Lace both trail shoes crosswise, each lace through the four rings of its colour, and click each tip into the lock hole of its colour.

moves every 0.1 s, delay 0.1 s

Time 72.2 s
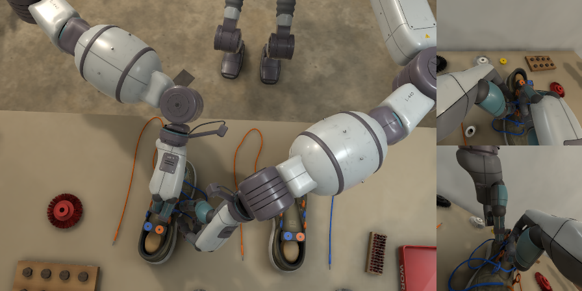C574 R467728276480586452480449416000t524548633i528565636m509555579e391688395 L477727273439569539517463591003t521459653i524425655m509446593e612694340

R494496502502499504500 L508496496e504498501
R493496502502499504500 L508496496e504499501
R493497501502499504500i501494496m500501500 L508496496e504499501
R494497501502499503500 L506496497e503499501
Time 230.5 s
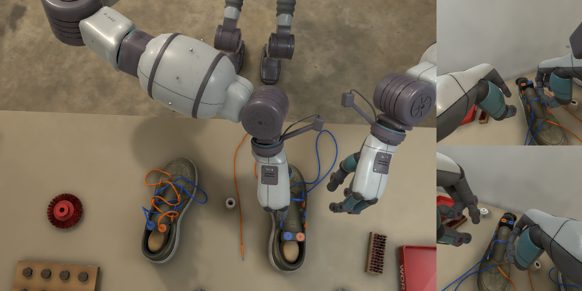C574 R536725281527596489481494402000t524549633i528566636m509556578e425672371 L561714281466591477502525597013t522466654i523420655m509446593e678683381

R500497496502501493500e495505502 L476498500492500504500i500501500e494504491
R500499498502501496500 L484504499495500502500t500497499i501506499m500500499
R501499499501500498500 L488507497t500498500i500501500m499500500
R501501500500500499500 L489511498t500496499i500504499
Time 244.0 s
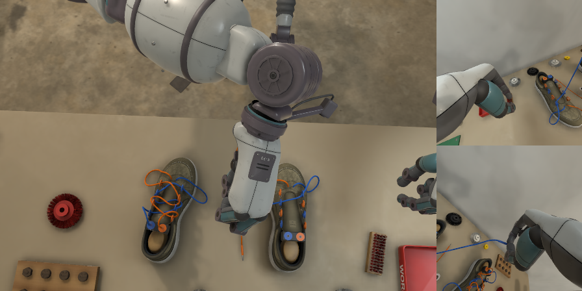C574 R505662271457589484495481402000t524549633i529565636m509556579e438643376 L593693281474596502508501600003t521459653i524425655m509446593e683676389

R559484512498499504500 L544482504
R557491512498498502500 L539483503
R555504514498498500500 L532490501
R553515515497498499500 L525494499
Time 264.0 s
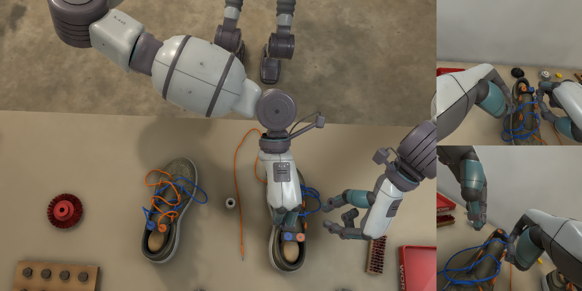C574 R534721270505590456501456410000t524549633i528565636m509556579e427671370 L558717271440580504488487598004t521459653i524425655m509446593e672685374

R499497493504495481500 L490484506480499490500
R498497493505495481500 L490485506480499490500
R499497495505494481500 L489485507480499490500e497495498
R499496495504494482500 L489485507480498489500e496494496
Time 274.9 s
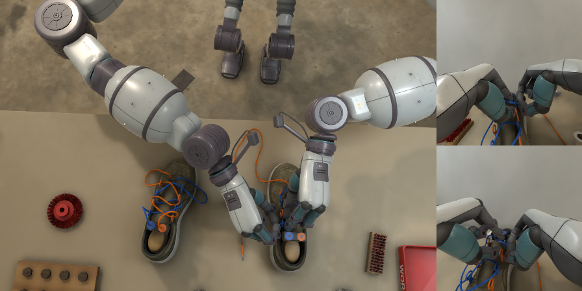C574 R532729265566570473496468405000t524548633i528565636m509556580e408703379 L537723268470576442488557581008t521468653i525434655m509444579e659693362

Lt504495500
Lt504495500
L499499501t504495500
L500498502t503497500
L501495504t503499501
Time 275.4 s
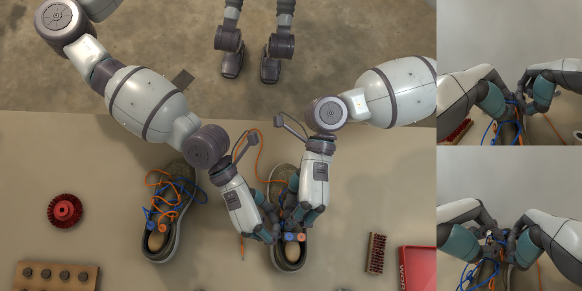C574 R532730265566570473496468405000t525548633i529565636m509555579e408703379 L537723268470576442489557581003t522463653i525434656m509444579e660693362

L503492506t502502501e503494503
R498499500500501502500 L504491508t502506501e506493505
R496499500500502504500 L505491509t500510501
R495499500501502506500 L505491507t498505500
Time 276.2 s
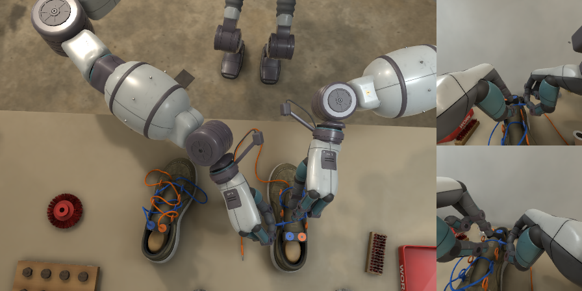C574 R528730265556578471495468405000t525548633i529565636m509555579e408697378 L540718273470576442488557581008t521467654i525434656m509444579e664690366

R496499500501502507500 L503495503
R497500500501502504500 L502497502t500499500
R498500500501501502500
hold
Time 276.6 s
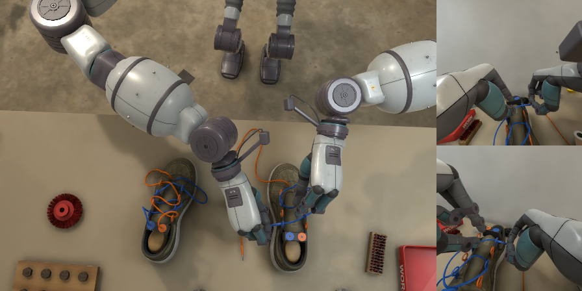C574 R526730265547583470495469405000t525548633i529565635m509555579e409693378 L542715275470576442488557581006t520465653i525434656m509444579e665690367

hold
hold
R499501499 Lt502493500i499489501m500501514
R497501499 Lt502494500i499488501
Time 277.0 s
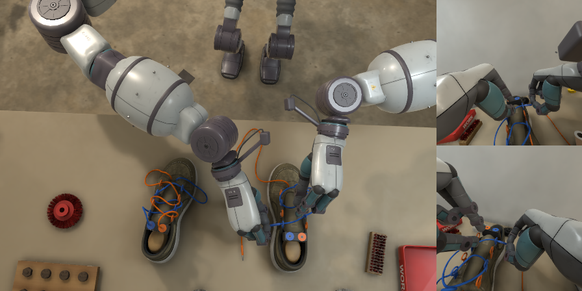C574 R525730265546584471495469405000t525548633i529565635m509555579e410692377 L542715275470576442488557581005t520465653i525434656m509444579e665689367

R494501498 Li499492500
R492501498e496497503 Li500498499
R491500498500500501500
R491497497501500504500
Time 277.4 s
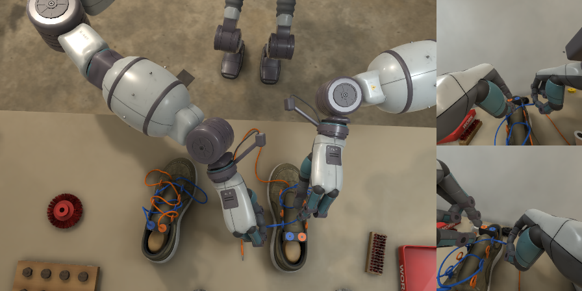C574 R523730264546584471495469405000t525548633i529565635m509555579e409692378 L542715275470576442488557581004t521459653i524424656m509445593e665690367

R492493494502499509500
R494488491502499513500
R496486491503498516500
R496485490504498518500
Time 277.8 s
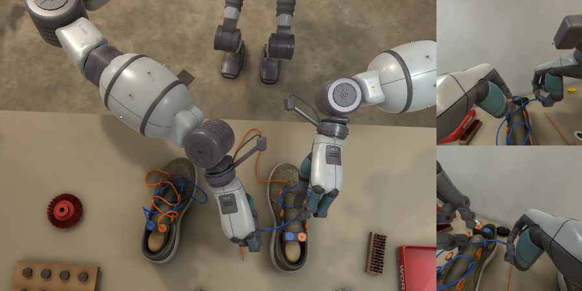C574 R519728262536589473499471404000t525548633i529565635m509555579e411685377 L542715275470576442488557581003t522459653i524425655m509445593e665690367

R496484489503499518500 L501498499502501501500
R494484488502499517500 L504495498504502501500e505493505
R491483488502498514500 L509488496507505501500e509487510
R490480487500498511500 L513482494512507502500e511482513
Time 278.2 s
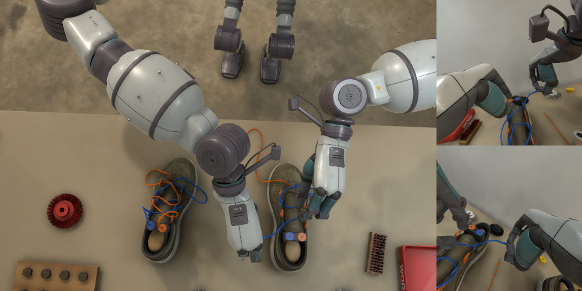C574 R515721257510597478510477403000t525548633i529565635m509555579e420672373 L543714274468578446490554584003t522459653i524425655m509445593e666688368

R488479487499498509500 L515478493515509503500e512482514
R487480487499498508500e505494500 L515476492515509503500e509482512
R488482489500499505500e506488501 L512477492514508503500e504483507
R490485494502500500500 L506479494513507504500e501486504
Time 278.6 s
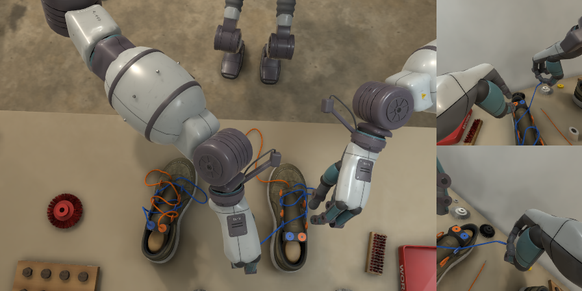C574 R510712251498597478516478404000t525548633i529565635m509555579e425666372 L549705272460586468499535594003t522459653i524425655m509445593e670681373

R494488505505502492500 L496483499509504505500
R498495515508505484500 L485487502505501504500
R500498521510506479500 L477489503503499504500
R501500523511506476500 L475490504502498505500
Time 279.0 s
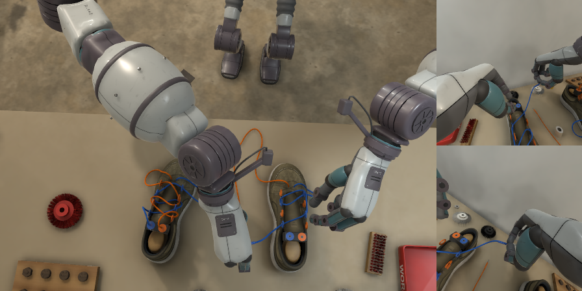C574 R509708254509598484510483402000t525548633i529565635m509555579e423665374 L547699272454586480503524597003t522459653i524425655m509445593e669676373

R503501524512506475500 L475492505502498505500e487493490
R504501525512506475500 L476491505501498505500
R503501525512506476500 L476490504501498504500
R502502523512506477500e477520513 L476493504501498504500
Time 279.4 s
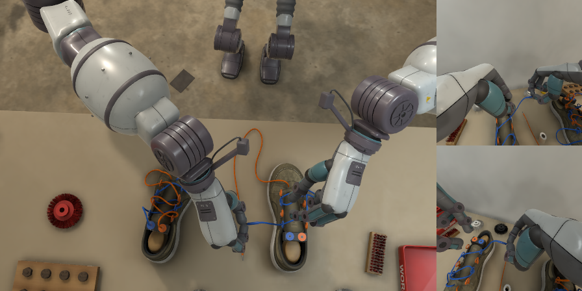C574 R511708266546589499496501400000t525548633i529565635m509555579e412673379 L534694274447583481498521598003t522459653i524425655m509445593e663674368

R502502517509504482500e483516510 L479498502501499503500
R502502512506502488500e489510507 L483505500501499502500
R502500506503501494500e494506504 L486509499
Re498503501 L489511499
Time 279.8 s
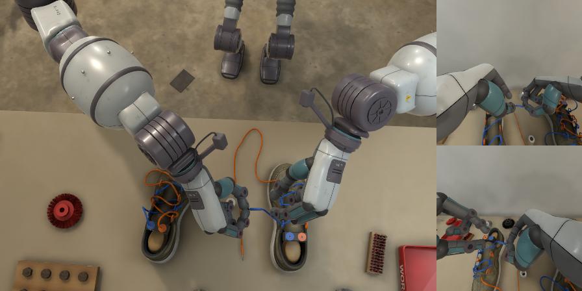C574 R513708273565576506493514401000t524548633i529565636m509555579e404679383 L525694275445581481495519598003t522459653i524425655m509445593e658673364

L492510498
L494506498
L497503500
hold
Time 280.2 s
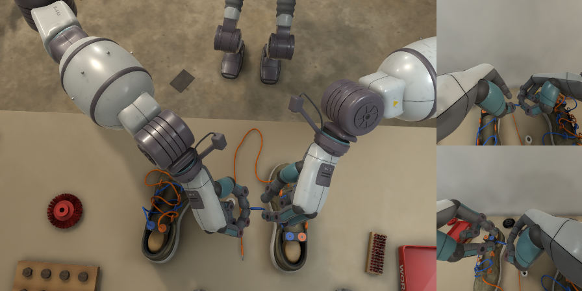C574 R513708273566575506493514401000t524548633i529565636m509555579e404680384 L522697274445581481495519598003t522459653i524425655m509445593e655675362

hold
hold
L499502500500500501500
L499504500500500503500
L499506499499500505500
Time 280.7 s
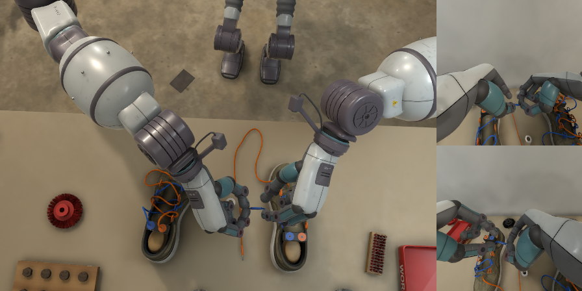C574 R513708273566575506493514401000t524548633i529565636m509555579e404680384 L522698275444581481495519598003t522459653i524425655m509445593e655675362

L499507499499500506500
L498508499500500506500
L497508499500500506500e503507501
L497507499499500504500
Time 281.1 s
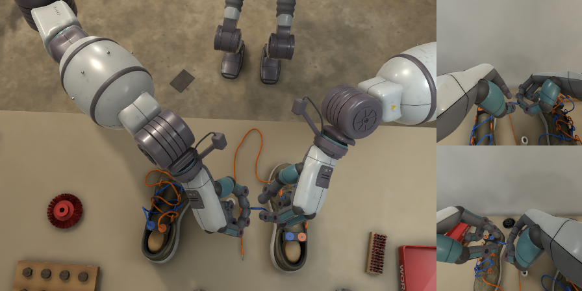C574 R513708273566575506493514401000t524548633i529565636m509555579e404680384 L521701274438576481493519598003t522459653i524425655m509445593e657680362

L497505500499500503500
L498504500
L498502499
hold
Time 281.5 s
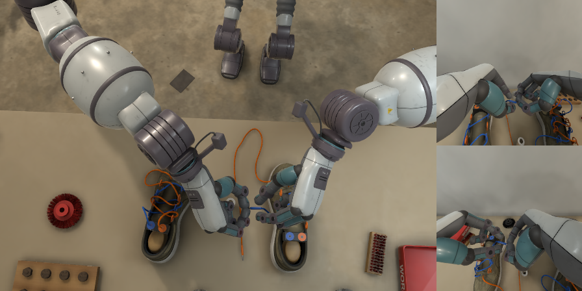C574 R513708273566575506493514401000t524548633i529565636m509555579e404680384 L520703274434573480492520598003t522459653i524425655m509445593e657682362

hold
hold
Lt500496500i500504500
Lt500494500i500506500
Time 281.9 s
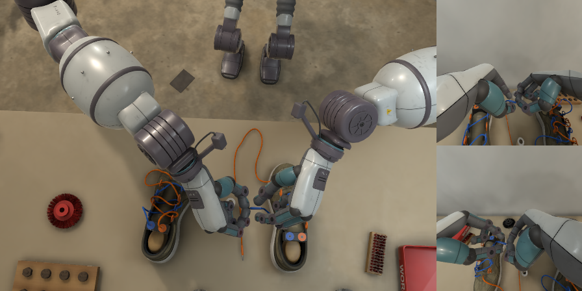C574 R513708273566575506493514401000t524548633i529565636m509555579e404680384 L519703274434573480492520598003t522459653i524425655m509445593e657682362

hold
Lt500495500i501506500
Lt500499500
Lt500495498i501506498m500500499
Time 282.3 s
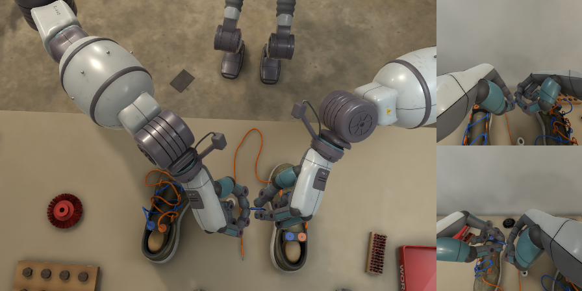C574 R513708273566575506493514401000t524548633i529565636m509555579e404680384 L519703274434573480492520598000t521454654i524431656m509445593e657682362

Lt501490496i502509496m500501496
Lt501487495i502511495
Lt501487496i502512496m500500496
Rt503509495 Lm500500496
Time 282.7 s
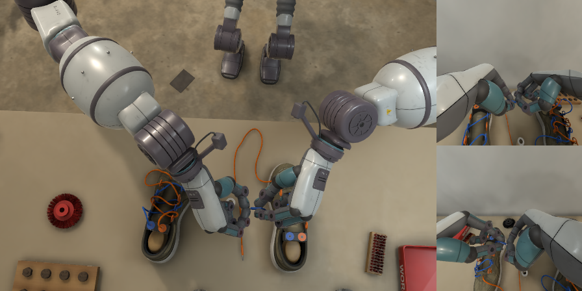C574 R513708273566575506493514401000t524548633i529565636m509555579e404680384 L519703274434573480492520598000t521452653i525432655m509446589e657682362

Lm500500496
Lm500500496
hold
Lm500500496
Rt501505498i500496498
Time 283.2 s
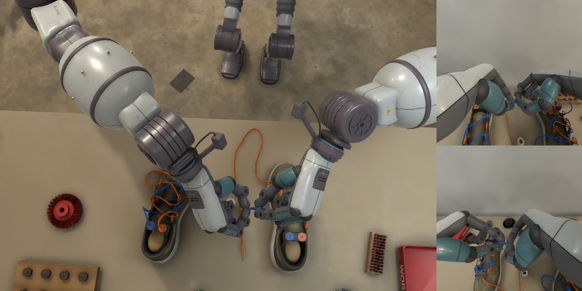C574 R513708273566575506493514401000t525548633i529565636m509555579e404680384 L519703274434573480492520598000t521452653i525432655m509446584e657682362

Rt499500500i500499500 Lm500500496
Rt500499500i500501500
hold
Rt500498500i500502500m500500501 Lm500499499
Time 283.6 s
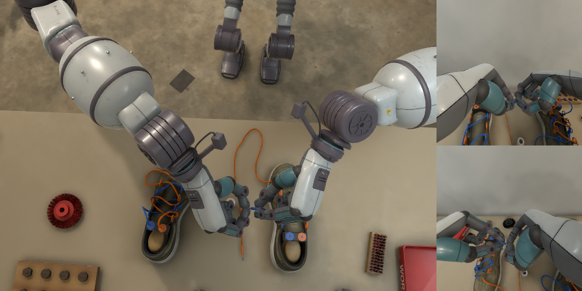C574 R513708273566575506493514401000t525548633i529565636m509555579e404680384 L519703274434573480492520598000t521452653i525432655m509446580e657682362

Rt500495500i499507500m500499506
Rt499492500i498509500m500500507
Rt499494500m500500507
Rt500498500m499500507
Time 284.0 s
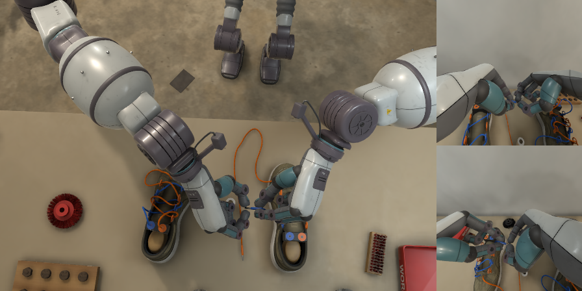C574 R513708273566575506493514401000t525543633i528571636m509555584e404680384 L519703274434573480492520598000t521452653i525432655m509445579e657682362

Rm499500506
R499500500t500501500m500500505
R496499500
R492499498 L501500499501500498500
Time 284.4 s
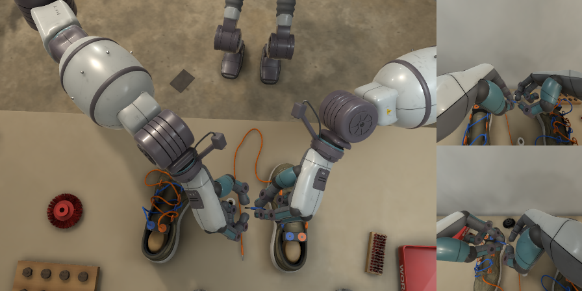C574 R513708273566575506493514401004t525541633i527575636m508555591e404680384 L519703274434573480492520598000t521452653i525432655m509445579e657682362

R489498494500499499500 L502499498501499495500
R489499488500498497500 L503498496501498490500
R489501480500497496500 L505498492503497483500
R490503474500497495500 L506498489504496478500e475469490
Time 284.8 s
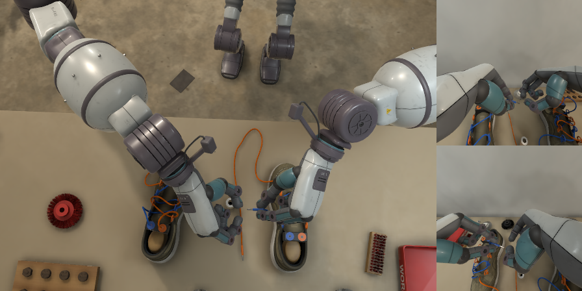C574 R509707271567574507494514401003t524541633i527575636m509555592e403682384 L521703273440578480492519598000t521452653i525432655m509445579e655679361

R490502471500497494500 L507498488504496476500e472468490
R491503471500496494500 L508499489504495476500e468468490
R492503471499496495500 L508499489504495475500
R491502471499497495500 L508498488503495475500
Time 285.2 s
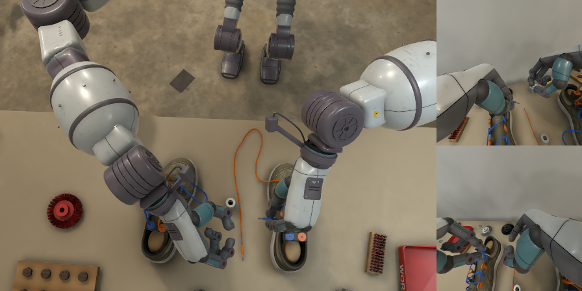C574 R505708259572568511502515401003t524541633i527575636m509555592e409689378 L525703268470594483492516598000t521452653i525432655m509445579e644666356

R491502472499497494500 L508500488503496475500
R493502476500497495500 L508502489503496475500e460478491
R495502481500498497500 L507504491502496475500e460478493
R497500488499499498500 L507507494500498475500e464483494
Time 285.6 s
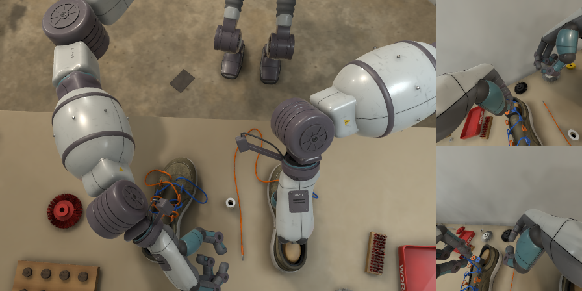C574 R502708247577562515508514401003t524541633i527575636m509555592e419695371 L530704263507599486492514599000t521452653i525432655m509445579e628656352

L508510496499499475500e466488494
R500501500500501500500 L507512497499499479500
L504511498499500486500
L503510499500500492500
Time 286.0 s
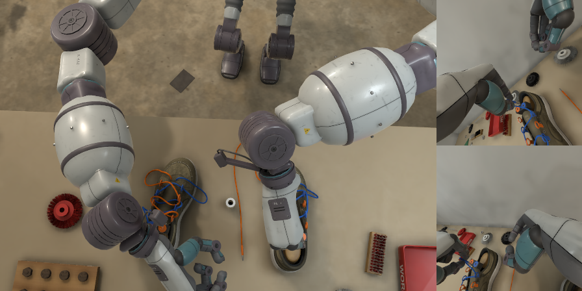C574 R501708244578561516509513401003t524541633i527575636m509555592e422696369 L535707261540591487494517598000t521452653i525432655m509445579e614651350

L502508499
L501505500
hold
hold
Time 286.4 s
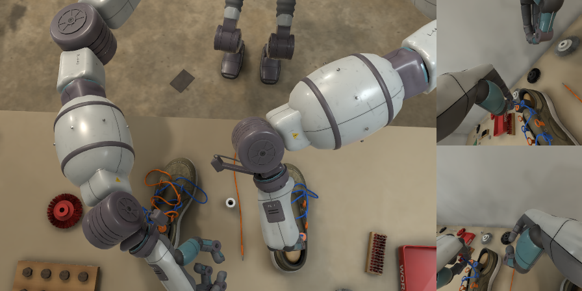C574 R501708244578561515509513401003t524541633i527575636m509555592e422696369 L536711261546588487496517598000t521452653i525432655m509445579e612652349

hold
hold
L499501499499500499500
L499503499499500498500
L498504499499501497500
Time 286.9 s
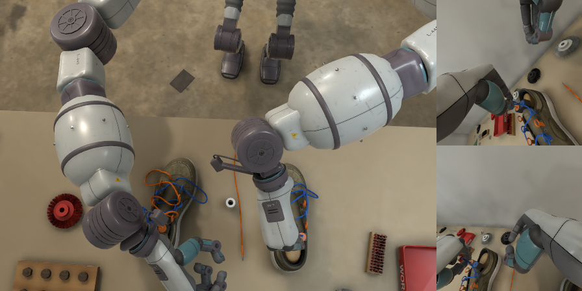C574 R501708244578561515509513401003t524541633i527575636m509555592e422696369 L536711261547587486496518598000t521452653i525432655m509445579e612652349

L498504499499501496500
L498505500499500497500
L499505500499500498500
L500505500
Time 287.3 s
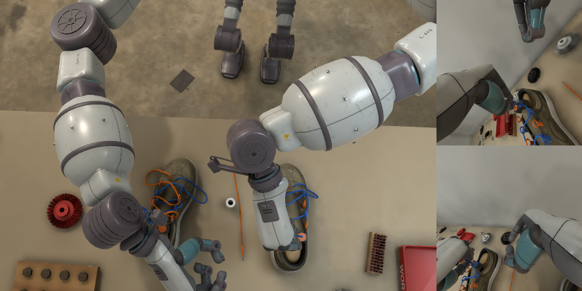C574 R501708244578561515509513401003t524541633i527575636m509555592e422696369 L536713260551585484497520598000t521452653i525432655m509445579e609652348

L500505500
L500505500
L500504500e497498500
L500503500
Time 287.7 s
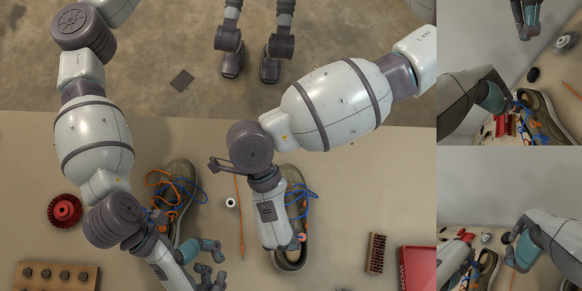C574 R501708244578561515509513401003t524541633i527575636m509555592e422696369 L536714260551584484498520598000t521452653i525432655m509445579e609653348

L500502500
hold
hold
L500501500
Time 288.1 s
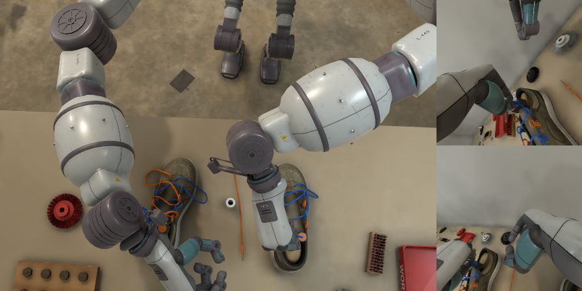C574 R501708244578561515509513401003t524541633i527575636m509555592e422696369 L536715260551584484498520598000t521452653i525432655m509445579e609652348

hold
Lt502490497i502510496m500500501
Lt501497499i500503498m500501506
Lt501504500i499496500m500499509
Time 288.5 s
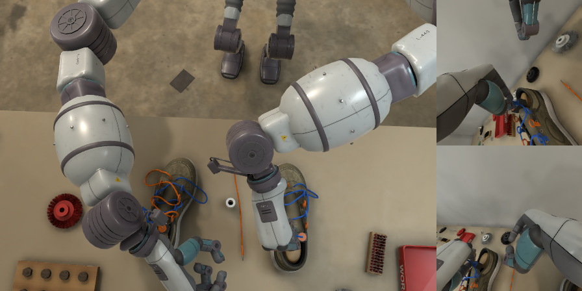C574 R501708244578561515509513401003t524541633i527575636m509555592e422696369 L536715260551584484498520598000t521452653i525432655m509445579e609652348

Lt501506500i499493500m500501512
Lt501507500i499493500
hold
Lt500502500i500499500
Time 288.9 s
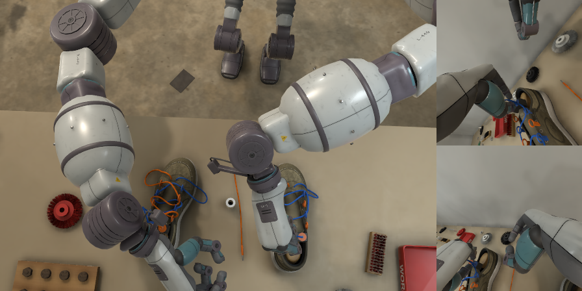C574 R501708244578561515509513401003t524541633i527575636m509555592e422696369 L536715260551584484498520598002t522458653i524425655m509446592e609653348

hold
L498498500t500499500i500501500
L496494501
L493488502
L490482503
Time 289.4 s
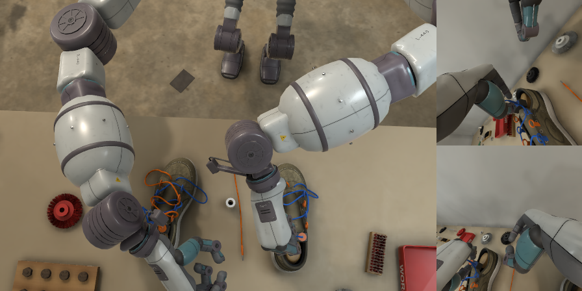C574 R501708244578561515509513401003t524541633i527575636m509555592e422696369 L535715260551584484498520598003t522459653i524425655m509446592e608652348

R500497505499501501500 L493478504501501503500
R501494513497502504500 L502477506502502508500
R504489524495503508500 L517477507503504514500e544509507
R507484535494505511500 L531478507505507520500e565518512
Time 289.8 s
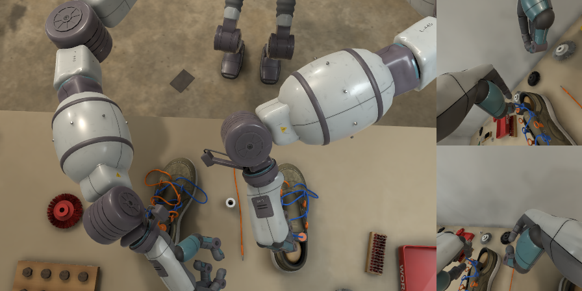C574 R501708246577562514508513401003t524541633i527575636m509555592e418695371 L532707262548586484498519598003t522459653i524425655m509446592e610650350

R511483539493506514500e470463525 L542482507506508524500
R515485536494505516500e482458520 L544485508505507525500
R524488524496503519500 L544492507504506524500
R537494508500501523500 L545501504502505523500
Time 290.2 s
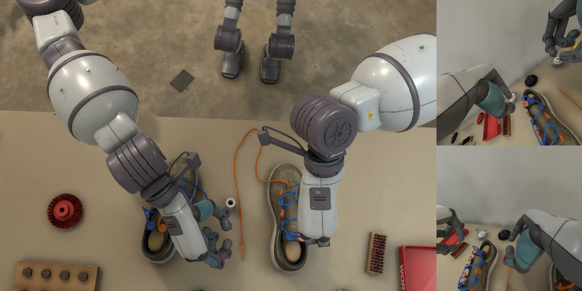C574 R505702261563578500497502400003t524541633i527575636m509555592e406680382 L546698266515598488504512599003t522459653i524425655m509446592e639658357

R548498496502500526500 L547509502500503521500e560534532
R553500492503499528500 L549513502500502521500e556533536
R552500491503499528500 L546512504499502520500e550532537
R549502492503500526500 L542511505499502518500e543530536
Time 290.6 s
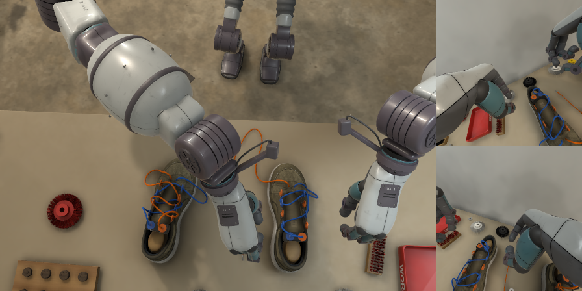C574 R519701263536593500496501400003t524541633i527575636m509555592e426663373 L561699267487599489506512599003t522459653i524425655m509446592e665671370

R538506494502500520500 L532509503499502514500e531522529
R524513496501499513500 L520506501499501509500
R509516497501500506500 L507503500500500505500
R502513499500500502500 L500501500
